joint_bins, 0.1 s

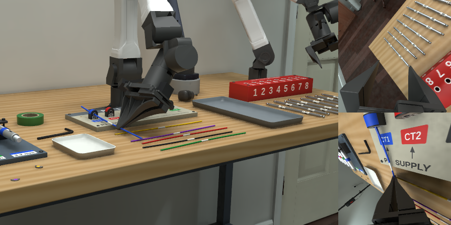R joints -15 -2 140 24 126 -19, 261 -472 19, 7 -63 -77, 5 78 -63, 1. L joints -38 -27 141 42 57 82, 316 334 117, 61 -22 -76, -76 -44 -47, 75. Camera 1208 -1257 329, -69 69 -22, 70 72 3

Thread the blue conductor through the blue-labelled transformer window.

127 122 130 130 128 128 0 128 128 128 128 128 128 255
